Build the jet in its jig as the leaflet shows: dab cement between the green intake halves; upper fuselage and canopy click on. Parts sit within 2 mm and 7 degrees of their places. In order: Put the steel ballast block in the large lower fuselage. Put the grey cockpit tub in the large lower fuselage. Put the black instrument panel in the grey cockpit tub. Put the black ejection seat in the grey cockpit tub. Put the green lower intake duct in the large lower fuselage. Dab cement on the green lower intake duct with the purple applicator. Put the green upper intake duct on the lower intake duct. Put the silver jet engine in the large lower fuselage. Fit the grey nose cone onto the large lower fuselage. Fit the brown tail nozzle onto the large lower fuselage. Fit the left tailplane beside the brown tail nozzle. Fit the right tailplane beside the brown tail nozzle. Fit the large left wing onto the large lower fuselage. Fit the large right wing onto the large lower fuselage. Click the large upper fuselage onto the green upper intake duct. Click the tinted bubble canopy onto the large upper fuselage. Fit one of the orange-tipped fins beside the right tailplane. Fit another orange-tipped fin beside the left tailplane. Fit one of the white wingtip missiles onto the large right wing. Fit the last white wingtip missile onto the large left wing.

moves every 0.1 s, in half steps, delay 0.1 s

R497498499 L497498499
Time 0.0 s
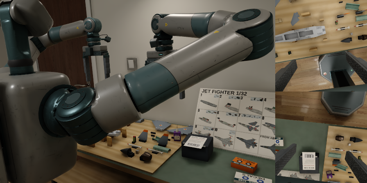C512 R524551456500600500421500561128e565498383 L449542520500600500579500439128e367489541

B502504501
B506514502
B511527504
B515539505
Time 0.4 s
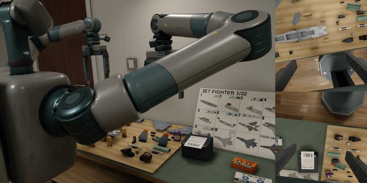C512 R523551459500600500420500560128e564498386 L447541523499600500580501439128e366489543

B519549507
B522555508
B523556509
B521553508
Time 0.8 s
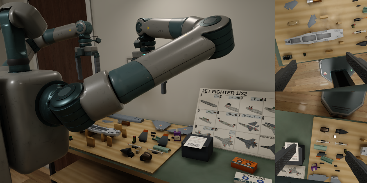C512 R508551483500600500419500559128e553498408 L431542545500600500581500441128e351489561

B518547507
B515538505
B511526504
B505512502
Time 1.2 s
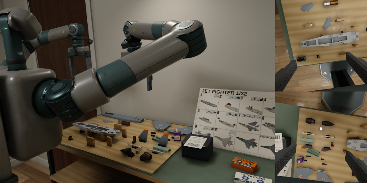C512 R495550503500600499418501557128e541498430 L417542563500600499582499443128e337489578

R506500492
hold
hold
hold
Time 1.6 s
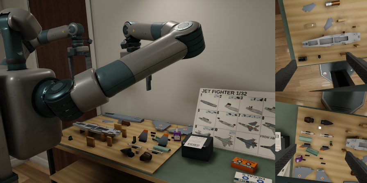C512 R496551503500600500418500557128e540498433 L417541563500600500582500443128e335488581

hold
hold
hold
hold
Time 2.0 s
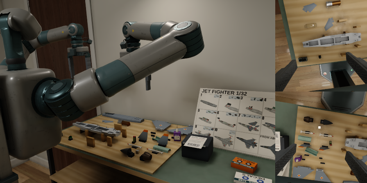C512 R495551504500600499418500557128e540498433 L416542565500600500582500443128e334489581

hold
hold
hold
E496500
E477498
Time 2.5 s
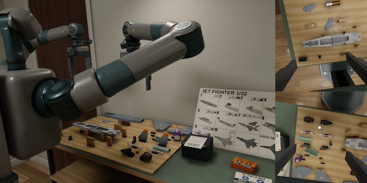C512 R495551504500600500418500557128e540498433 L416542564500600500582500443128e335489581

E450497
E430495
E430495
E451497
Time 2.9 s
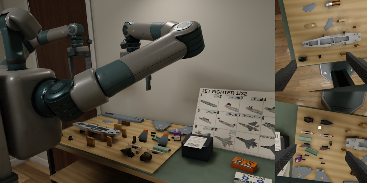C512 R495551504500600500418500557128e540498433 L417542564500600500582500443128e335489581

hold
hold
hold
hold
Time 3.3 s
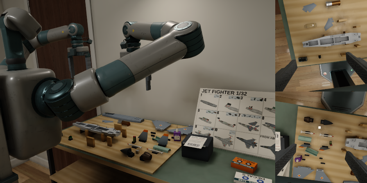C512 R495551504500600500418500557128e540498433 L417542564500600500582500443128e335489581

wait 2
R517498486 L515514482500500500460
R537498472 L534532464500498500460
R564498453 L556554444500496500460
R581500438e519534419 L573568430500496500460e587504503
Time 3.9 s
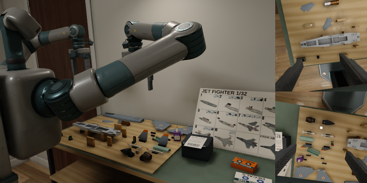C512 R499550501500600500418500557128e541499431 L420545561500600500582500443086e337489581

R593500430e517536410 L580576422500496500460e599504499
R596500428e513538408 L582578418500496500471e609506495
R596498428e510540413 L582580418499496498500e613514494
R597498430e506540418 L580580419499496498500e617518489
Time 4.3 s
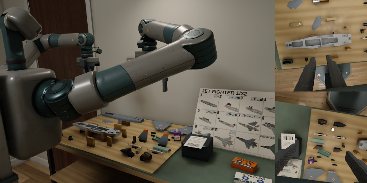C512 R515551490499600500418500557128e544505416 L433558548499600500584501446028e353489581

R596498431e502538423 L581580421499496498500e618522484
R591498431e500536430 L581578421500496497500
R580498439e499532442 L582578421500496497500
R563496451e498524455 L580578419500496497500
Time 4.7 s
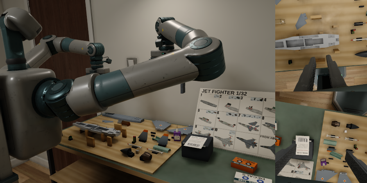C512 R531551479499600500418499557128e544512401 L448572535499600500585501448028e373492578

R538496471 L579580421499496498500
L581580421499496498500
L580580422499496498500
R497498500 L581578421499494498500
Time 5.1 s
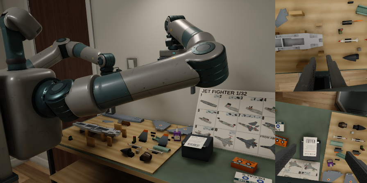C512 R538551474500600500418500557128e544515395 L462585522499600500586501450028e393497572

L581578421
L580578419500496497500e603554435
L580578419500496497500e599554428
L581578421500496497500e594556425
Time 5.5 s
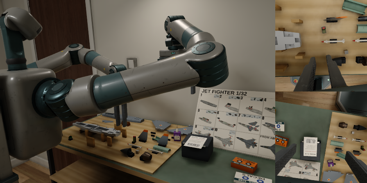C512 R538551474500600500418500557128e544515395 L476599508499600500588501452028e412506562

L578576423500496497500
L571574431500496497500
L552568449
L531562468
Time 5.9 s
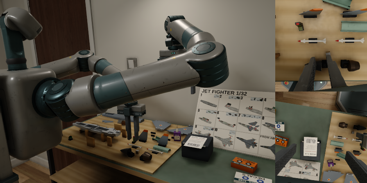C512 R538551474500600500418500557128e544515395 L490612496499600500589501454028e427516549

L514540485
L503520493
hold
L497500500
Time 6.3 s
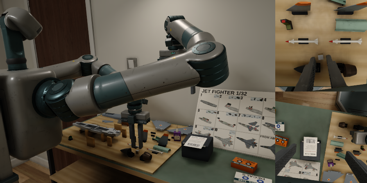C512 R538551474500600500418500557128e544515395 L493619493500600500589500455028e432522545

hold
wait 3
R493496500 L496496501
R493494500
L496496501
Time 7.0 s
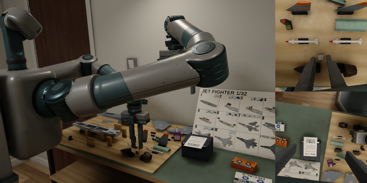C512 R538551474500600500418500557128e544515395 L493619493500600500589500455028e432522545

hold
hold
hold
R497498500500500500460 L498512501
R497498500500500500460 L500526503
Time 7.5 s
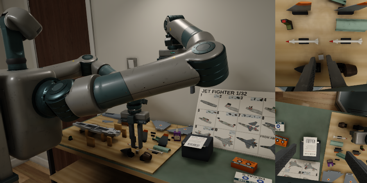C512 R538550474500600500418500557128e544515396 L492619493500600500589500455028e432522545

R497498500500500500460 L500532503
R497498500500500500460 L498526501
R496498498500500500460 L497514500500500500500
R496498498500500500471 L497506500
